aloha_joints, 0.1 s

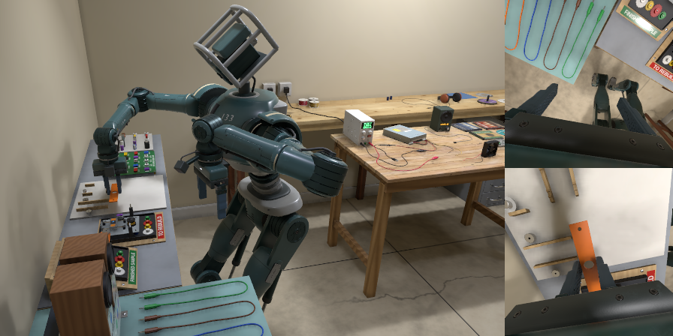R joints 91 51 -101 106 -92 81 -20, 444 -231 76, -1 -1 -100, -97 26 1, 27. L joints 127 79 -104 136 -68 101 -121, 284 289 233, 0 0 -100, 0 -100 0, 110. Torso joints 380. Base. Camera 647 1144 755, -45 -79 -41, -87 49 0
[2.221, 1.378, -1.811, 2.379, -1.191, 1.758, -2.119, 1.00, 1.596, 0.895, -1.766, 1.848, -1.600, 1.409, -0.353, 0.25, 0.380, 0.000, 0.000, 0.000]

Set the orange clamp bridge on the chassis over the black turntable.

[2.229, 1.379, -1.819, 2.379, -1.189, 1.757, -2.120, 1.00, 1.617, 0.749, -1.748, 1.849, -1.571, 1.430, -0.210, 0.19, 0.379, 0.000, 0.000, 0.000]
